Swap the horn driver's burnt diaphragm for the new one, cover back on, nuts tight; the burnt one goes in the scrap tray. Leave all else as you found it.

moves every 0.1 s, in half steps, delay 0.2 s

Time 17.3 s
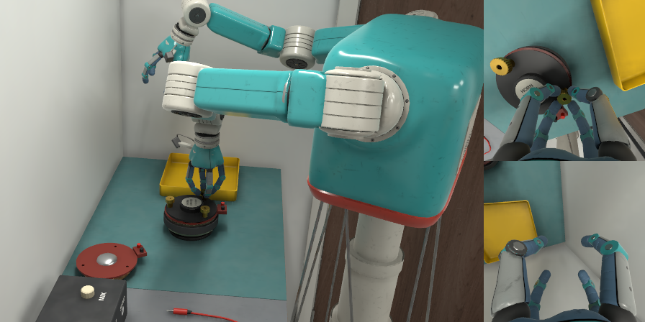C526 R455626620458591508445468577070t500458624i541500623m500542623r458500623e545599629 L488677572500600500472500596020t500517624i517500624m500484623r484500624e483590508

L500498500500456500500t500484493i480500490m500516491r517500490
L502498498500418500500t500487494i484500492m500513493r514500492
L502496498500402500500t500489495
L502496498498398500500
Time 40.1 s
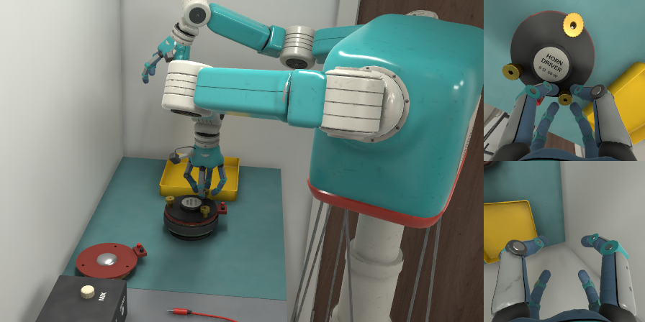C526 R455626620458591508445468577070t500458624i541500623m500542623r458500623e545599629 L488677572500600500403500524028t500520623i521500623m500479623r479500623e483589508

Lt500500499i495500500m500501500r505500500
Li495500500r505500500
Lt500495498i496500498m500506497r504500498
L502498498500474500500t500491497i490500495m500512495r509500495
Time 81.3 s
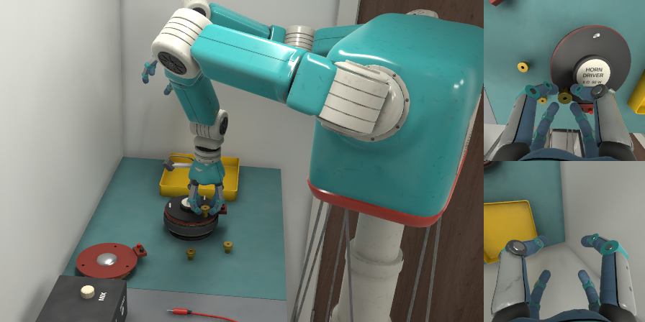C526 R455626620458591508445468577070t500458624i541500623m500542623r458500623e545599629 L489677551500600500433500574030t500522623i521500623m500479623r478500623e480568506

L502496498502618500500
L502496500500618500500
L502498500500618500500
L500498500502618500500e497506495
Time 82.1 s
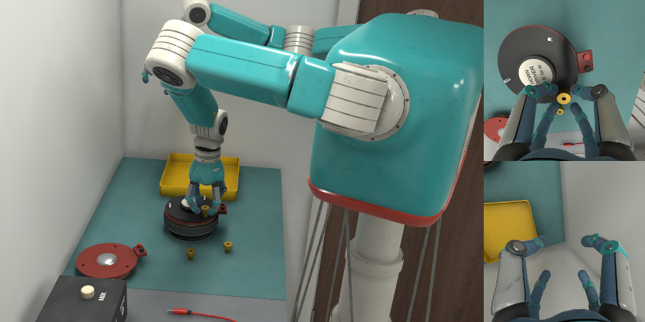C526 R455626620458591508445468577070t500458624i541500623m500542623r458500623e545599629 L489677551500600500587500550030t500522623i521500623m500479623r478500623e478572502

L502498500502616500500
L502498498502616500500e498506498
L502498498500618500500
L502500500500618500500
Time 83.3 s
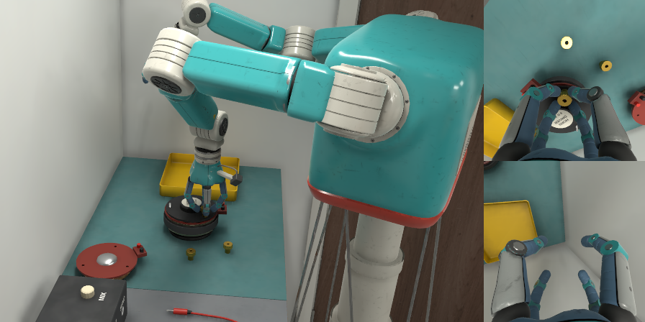C526 R455626620458591508445468577070t500458624i541500623m500542623r458500623e545599629 L489677551500600500511500401020t500516623i516500623m500483624r482500623e476575500

L500498500500492500500t500494496i491500495m500511494r510500495
L500498500500450500500t500489494i485500491m500518491r517500491
L502498500498406500500r515500492
L502498498498388500500t500492496i489500494m500513494r511500495
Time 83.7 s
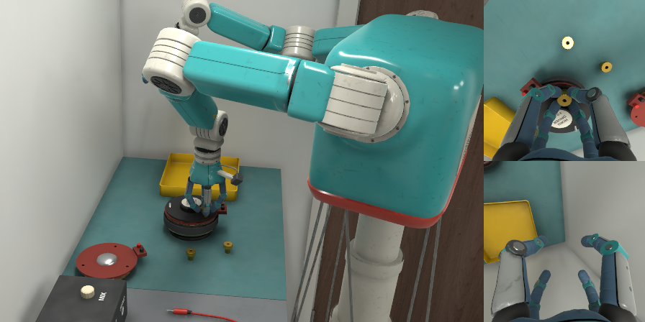C526 R455626620458591508445468577070t500458624i541500623m500542623r458500623e545599629 L489677551500600500519500402018t500515623i515500623m500484623r484500623e476575500

L502496498500384500500
L500496498500380500500
L500498498500382500500e503492505
L502498498498382500500
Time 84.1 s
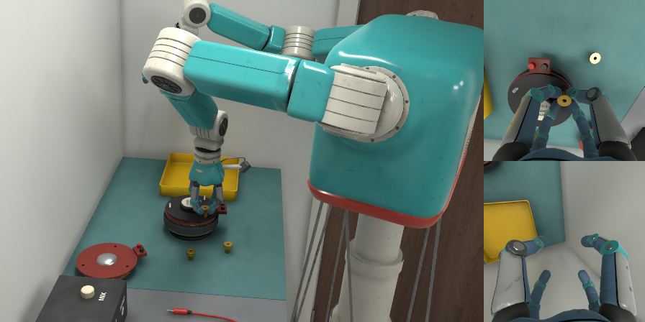C526 R455626620458591508445468577070t500458624i541500623m500542623r458500623e545599629 L489677551500600500580500440017t500514623i515500623m500484623r484500623e477575500

L503496497498382500500t500491495i487500493m500514493r512500494
L503496497500382500500
L503498497500382500500t500490495i485500492m500516492r514500493
L503498497498382500500e505490507
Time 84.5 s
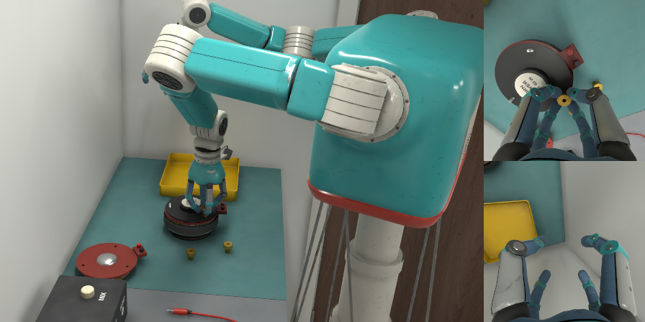C526 R455626621458591508445468577070t500458624i541500623m500542623r458500623e545599629 L489677552500600500594500535017t500514623i515500623m500484623r484500623e477573501

L503496497498382500500
L503496497500382500500
L505498497500382500500
L505498497498382500500e508488512
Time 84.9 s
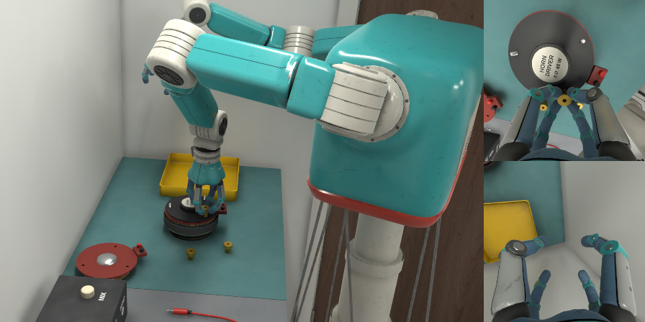C526 R455626621458591508445468577070t500458624i541500623m500542623r458500623e545599629 L489677552500600500531500595017t500515623i515500623m500485623r485500623e478572503

L505496497498382500500
L505496497500382500500
L505498497500382500500
L505498497498382500500
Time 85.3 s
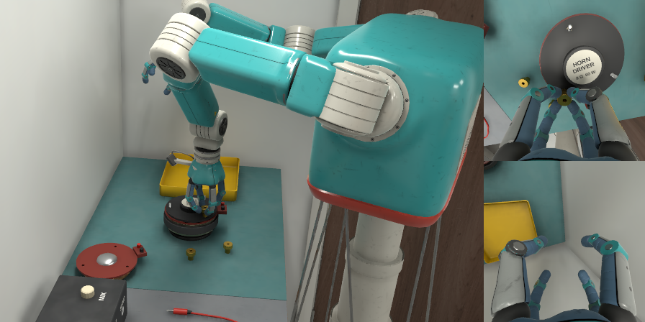C526 R455626621458591508445468577070t500458624i541500623m500542623r458500623e545599629 L489677551500600500445500584016t500515623i515500623m500485623r485500623e479569505

L504498499498380500500
L504498499500382500500e514486519
L505498497500384500500
L504498499500384500500
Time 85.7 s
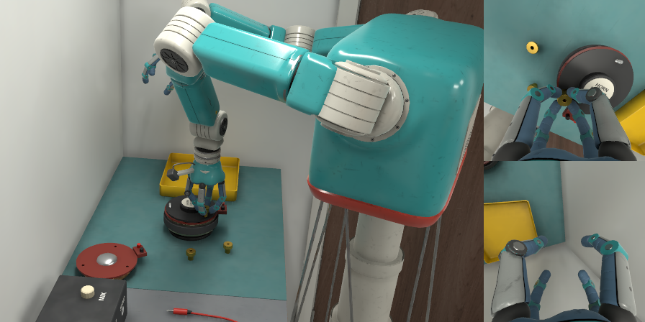C526 R455626620458591508445468577070t500458624i541500623m500542623r458500623e545599629 L489677551500600500400500509016t500515623i514500623m500485623r485500623e481567507

L502498498498390500500t500492496i489500495m500511495r511500495
L502498498500432500500t500497499i496500499m500504499r504500499
L502498498500486500500t500501500i501500500m500499500r499500500
L502496498500548500500t500502500i502500500m500498500r498500500
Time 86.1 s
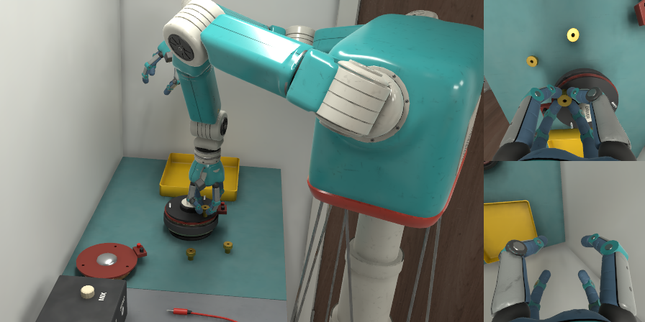C526 R455626620458591508445468577070t500458624i541500623m500542623r458500623e545599629 L489677551500600500425500433017t500515623i514500623m500485623r484500623e485564512

L502496498500594500500t500503499i503500499m500497499r497500499
L502494498500614500500t500504499i504500499m500496499r497500499
L502494500500618500500t500505500i505500500m500496500r496500500
L500494500502618500500
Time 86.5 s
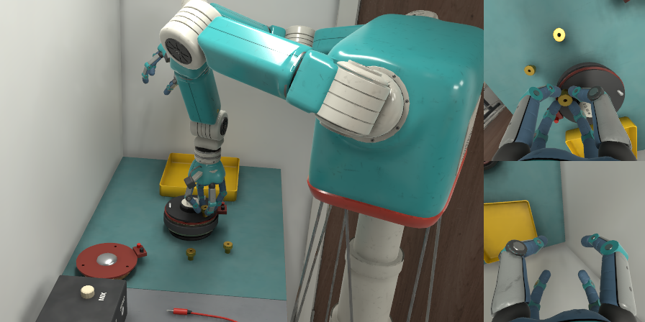C526 R455626620458591508445468577070t500458624i541500623m500542623r458500623e545599629 L489677551500600500408500462021t500517623i516500623m500483623r481500623e483565510

L500496500502616500500i503500501r499500500
L500496500500616500500m500499500
L502498498500618500500e494508490
L502496500502616500500
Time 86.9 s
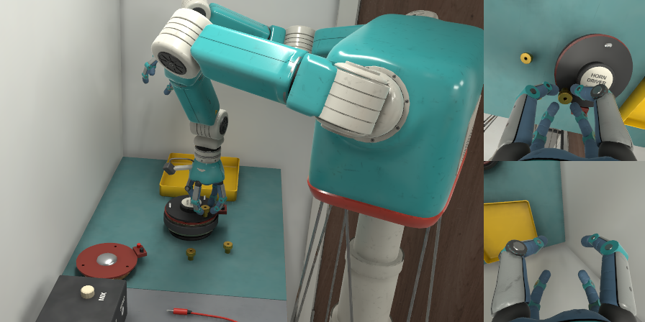C526 R455626620458591508445468577070t500458624i541500623m500542623r458500623e545599629 L489677551500600500412500548029t500522623i521500623m500479623r478500623e480568506

L502498500502616500500
L502498498500616500500
L500496498500618500500
L500496500502618500500
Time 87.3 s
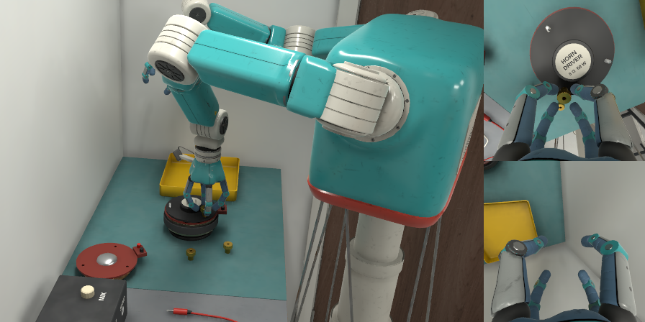C526 R455626620458591508445468577070t500458624i541500623m500542623r458500623e545599629 L489677551500600500493500600030t500522623i521500623m500479623r479500623e479570504

L502498500502618500500e497506495
L502498498500618500500
L502498498500618500500
L502498498502618500500
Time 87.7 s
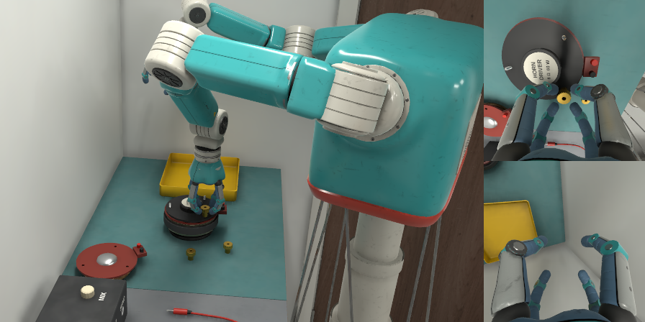C526 R455625620458591508445468577070t500458624i541500623m500542623r458500623e545599629 L489676551500600500573500568030t500522623i521500623m500479623r479500623e477572502

L502496500502616500500
L502496500500616500500e498502498
L500498500500618500500
L502500498502618500500
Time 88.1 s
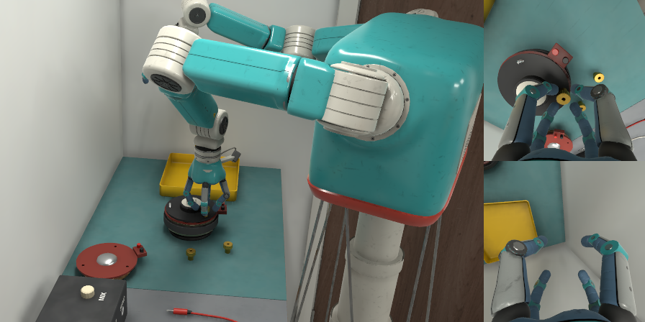C526 R455626620458591508445468577070t500458624i541500623m500542623r458500623e545599629 L489677551500600500600500497030t500522623i521500623m500479623r479500623e477574500

L502500498502618500500
L502500498500618502500e501500504
L500500500500608502500t500496500i496500500m500504500r503500500
L502498500500566500500t500495500i495500500m500505500r504500500
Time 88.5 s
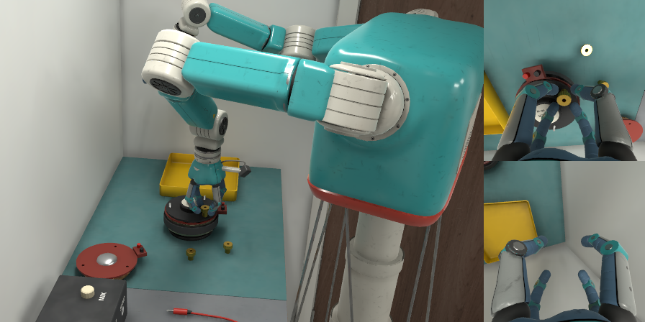C526 R455626620458591508445468577070t500458624i541500623m500542623r458500623e545599629 L489677551500600500550500413030t500522623i521500623m500479623r479500623e476575499

L500498498500524500500t500495500
Lt500495500i495500500m500505500r504500500
L502498498t500495500i495500500m500503500r504500500
Lt500495500i495500500m500500499r504500501
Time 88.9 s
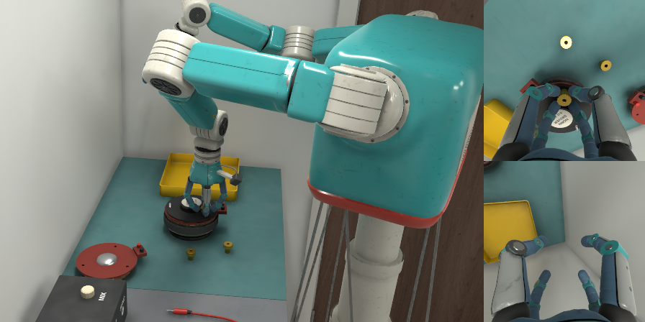C526 R455625620458591508445468577070t500458624i541500623m500542623r458500623e545599629 L489677551500600500511500401022t500518623i518500623m500482623r481500623e476575500

Lt500498499i497500499m500504498r502500499
L502498500500492500500t500495497i492500496m500510496r508500496
L502498500500450500500t500491494i487500492m500516492r513500492
L502498500500406500500t500490494i485500491m500517492r515500492
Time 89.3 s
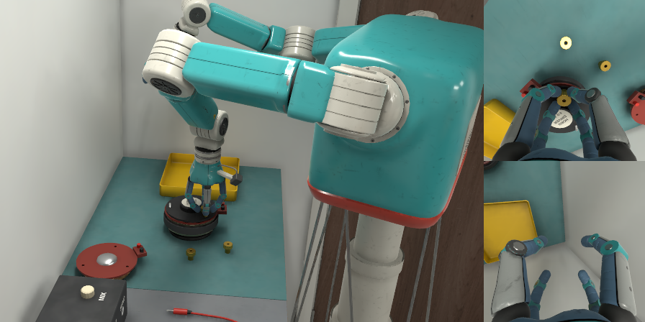C526 R455626620458591508445468577070t500458624i541500623m500542623r458500623e545599629 L489677551500600500511500401019t500515624i516500624m500482623r483500624e476575500

L502496498500386500500r514500493
L502496498500382500500m500515493e501492504
L502496498500382500500i486500493
L502496498500382500500
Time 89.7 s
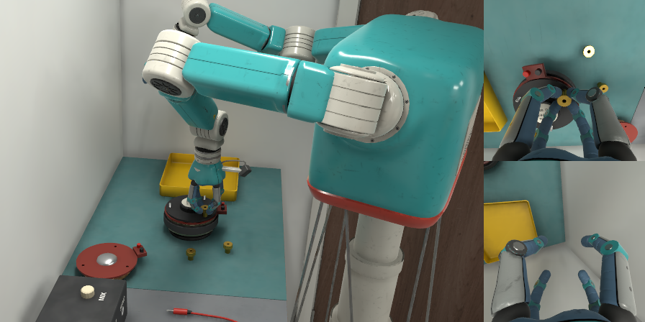C526 R455626620458591508445468577070t500458624i541500623m500542623r458500623e545599629 L489677551500600500573500431017t500514622i515500623m500484623r485500622e476575500

L500496498500382500500
L500496498500384500500e503492505
L502496498498382500500
L503496497498380500500
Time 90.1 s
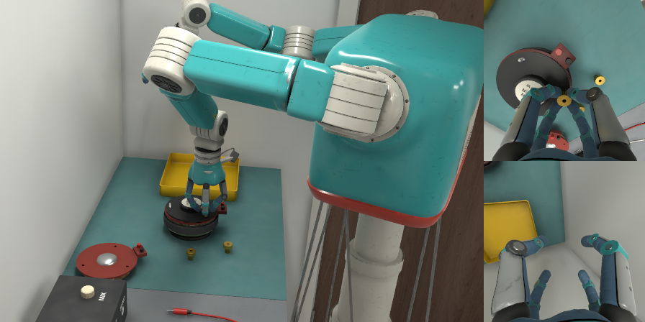C526 R455626620458591508445468577070t500458624i541500623m500542623r458500623e545599629 L489677551500600500600500503017t500514622i515500623m500484623r485500622e477574500

L503496497500382500500
L503496497500384500500e503490505
L503496497500384500500
L503496497498382500500
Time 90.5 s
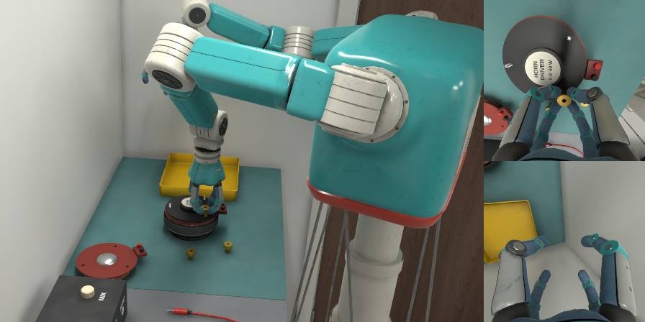C526 R455626620458591508445468577070t500458624i541500623m500542623r458500623e545599629 L489677552500600500551500586017t500515623i515500623m500485623r485500622e477573502

L503496497498382500500e506488510
L503496497500382500500
L505496497500384500500
L505496497498382500500
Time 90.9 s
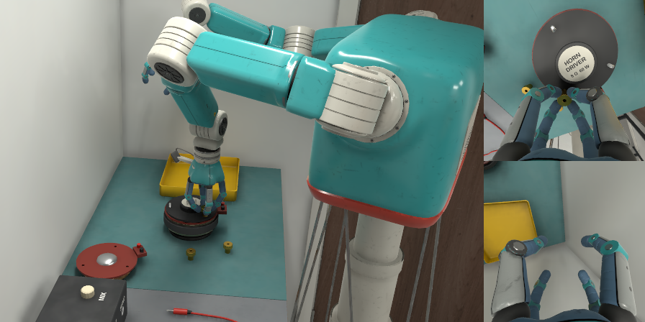C526 R455626620458591508445468577070t500458624i541500623m500542623r458500623e545599629 L489677552500600500465500594017t500515623i515500623m500485623r485500622e479571504

L505496497498382500500e509488514
L505496497500382500500
L504496499500382500500
L504496499500382500500
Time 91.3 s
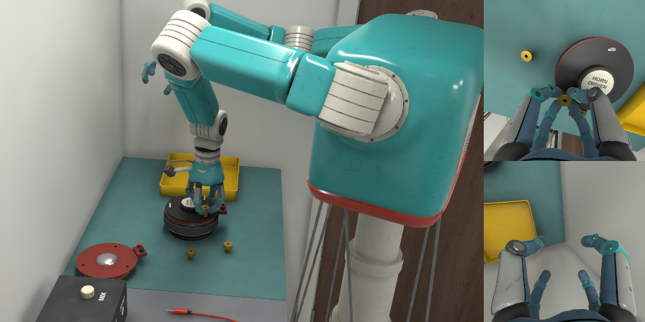C526 R455626620458591508445468577070t500458624i541500623m500542623r458500623e545599629 L489677551500600500405500531017t500515623i514500623m500485623r484500622e480569506

L502498498500382500500e516482520
L502498498498392500500t500493497i489500495m500510495r510500495
L502496498498432500500t500498499i496500498m500504498r504500498
L502496498500486500500t500501500i501500500m500499500r499500500
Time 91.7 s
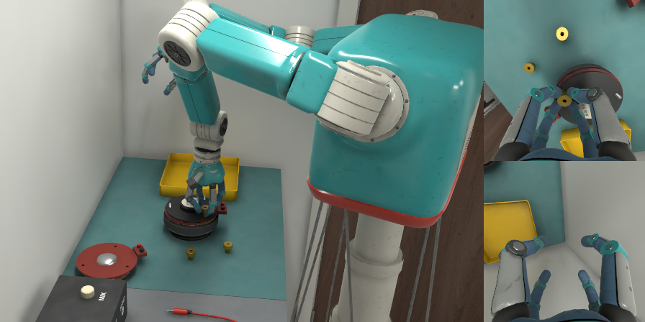C526 R455626620458591508445468577070t500458624i541500623m500542623r458500623e545599629 L489677551500600500416500446017t500515622i514500623m500485623r484500622e483565509

L502496498502548500500t500502500i502500500m500498500r498500500
L502494498500594500500t500503500i503500500m500497500r497500500
L502494498500612500500t500504500i504500500m500496500r497500500
L502494500502618500500m500497500r497500500
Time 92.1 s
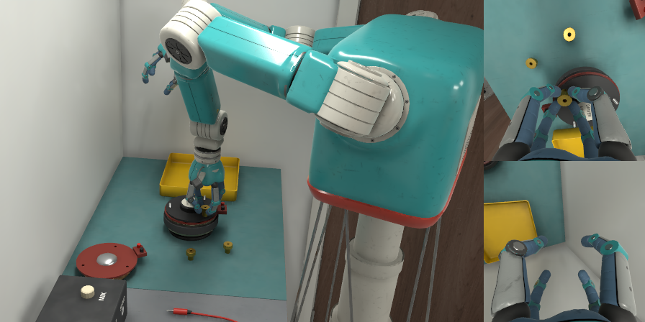C526 R455626620458591508445468577070t500458624i541500623m500542623r458500623e545599629 L489677551500600500417500444020t500516623i516500623m500483623r482500623e483564510

L502496500502616500500i504500500m500497500r498500500
L500496500500616500500t500502500
L500496498500618500500
L502496498502618500500
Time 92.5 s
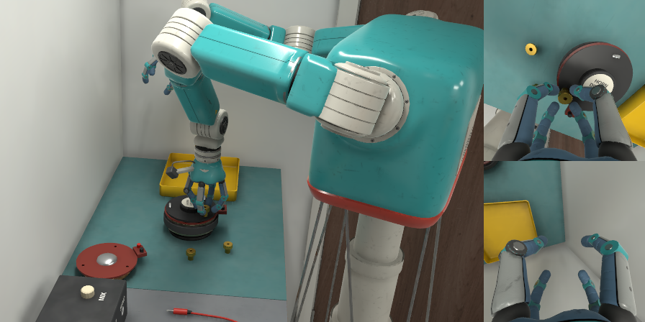C526 R455626620458591508445468577070t500458624i541500623m500542623r458500623e545599629 L489676551500600500407500537028t500520623i520500623m500479623r479500623e480568506

L502498498502618500500r499500500e497504495
L502498500502616500500
L502496500502616500500
L500498498500616500500
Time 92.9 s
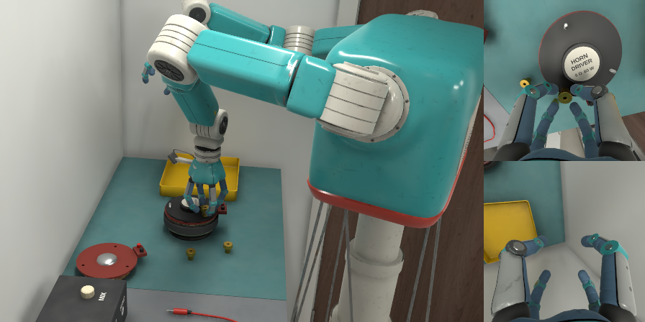C526 R455626620458591508445468577070t500458624i541500623m500542623r458500623e545599629 L489676551500600500461500592030t500522623i521500623m500478623r479500623e479570503

L500498498500618502500
L502498500502616502500
L502498500502618500500
L502498498500618500500
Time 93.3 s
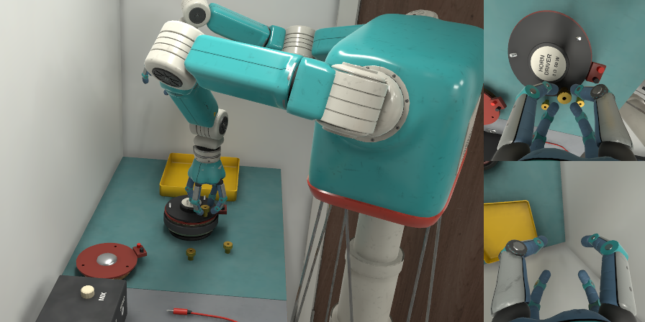C526 R455626620458591508445468577070t500458624i541500623m500542623r458500623e545599629 L489677551500600500546500589030t500522623i521500623m500478623r478500623e477572502

L502500498500616500500e500506500
L502500500500608500500t500496500i496500500m500504500r504500500
L502500500500568500500t500495500i495500500m500505500
L500498498500524500500m500505500r505500500
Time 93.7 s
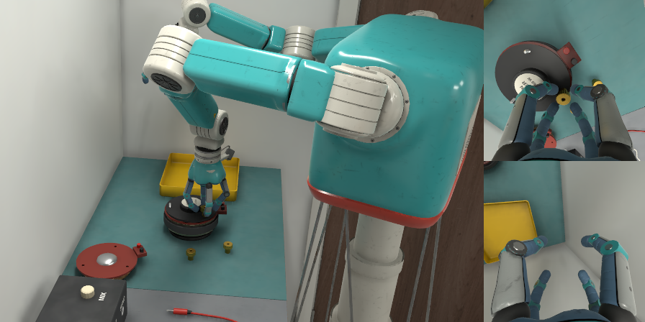C526 R455626620458591508445468577070t500458624i541500623m500542623r458500623e545599629 L489677551500600500598500520030t500522623i521500623m500478623r478500623e477574501

Lt500495500i495500500m500505500r505500500
Lt500495500i495500500m500505500r505500500
Lt500495500i499500500m500501500r505500500
Lt500501500i500500499r505500500
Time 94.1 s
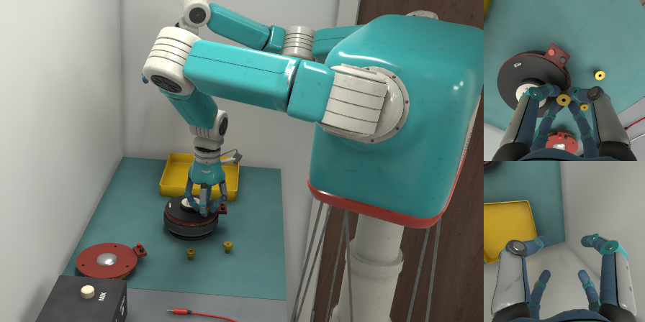C526 R455626620458591508445468577070t500458624i541500623m500542623r458500623e545599629 L489677551500600500599500489020t500516623i517500624m500483624r483500623e477574500

Lt500496498i493500497m500508497r505500498
L502498500t500492496i487500494m500514494r510500495
Lt500491496i486500494r510500494
L502500500t500492496m500512494
Li489500495
Lt500492496i488500495m500512494
